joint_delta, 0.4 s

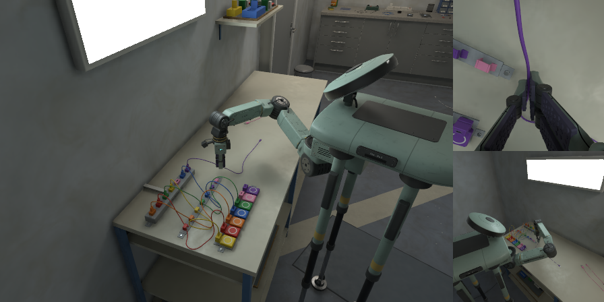R joints 33 106 -77 111 -71 96 38, 621 186 911, 0 -1 -100, 69 -73 1, 2. Torso joints 585. Base. Camera -147 1064 1810, 52 -63 -57, -77 -64 -1

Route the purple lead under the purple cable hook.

R448542499476533489653498
